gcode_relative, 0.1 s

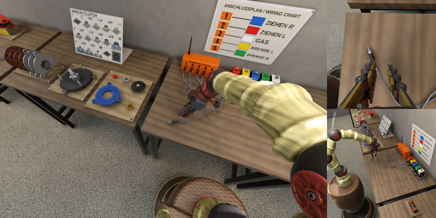R 429 258 95, -4 34 -94, 99 11 0, 25. Base. Camera 38 219 735, 48 20 -85, 38 -93 0

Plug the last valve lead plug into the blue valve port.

G91 G1 X-3.1 Y3.0 Z0.2 A0.0 B0.0 C1.9 S24.7
